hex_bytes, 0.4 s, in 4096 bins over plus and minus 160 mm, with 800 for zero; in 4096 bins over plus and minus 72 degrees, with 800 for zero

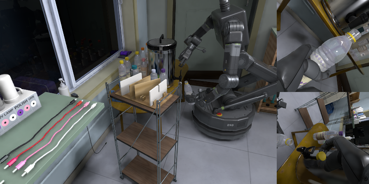R 318 652 1516, -45 87 21, -42 0 -91, 23, tips 15 28 124, 24 66 125, 6 67 125, -10 43 56, -22 42 51. L 393 913 1497, 13 7 99, 96 -24 -11, 28, tips 17 -18 124, 24 -72 128, 4 -52 117, -13 -56 119, -28 -88 110. Base. Camera 1278, -3 51 86, 100 6 0

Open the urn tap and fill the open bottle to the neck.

800800800800800800E878008008008008008008008008008008008008008008007A479F82075E7D97B4DB5800800800800800800800800800800800800800800800800800800
